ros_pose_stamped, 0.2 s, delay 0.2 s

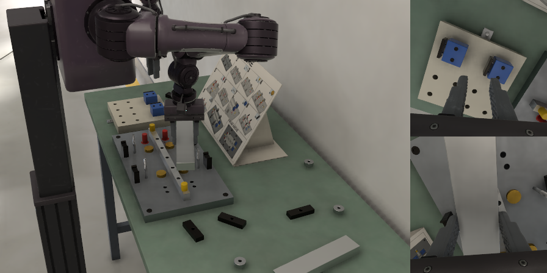R 271 -48 154, 0 -1 -100, -96 29 0, 50. L 300 413 167, 0 0 -100, 30 -95 0, 28. Base. Camera -129 -1354 963, 29 81 -50, 94 -33 0
right_pose: {position: {x: 0.2713, y: -0.0476, z: 0.1544}, orientation: {x: 0.594, y: -0.804, z: 0.003, w: 0.001}}
right_gripper: {position: 0.0497}
left_pose: {position: {x: 0.3004, y: 0.4126, z: 0.1671}, orientation: {x: -0.988, y: -0.153, z: -0.002, w: 0.000}}
left_gripper: {position: 0.0276}
base: {forward: 0.0000, left: 0.0000, turn_left: 0.000}

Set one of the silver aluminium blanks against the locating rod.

right_pose: {position: {x: 0.2784, y: 0.0181, z: 0.1271}, orientation: {x: 0.707, y: -0.707, z: 0.003, w: -0.001}}
right_gripper: {position: 0.0397}
left_pose: {position: {x: 0.2995, y: 0.4123, z: 0.1671}, orientation: {x: -0.988, y: -0.153, z: -0.002, w: 0.000}}
base: {forward: 0.0001, left: 0.0000, turn_left: 0.000}
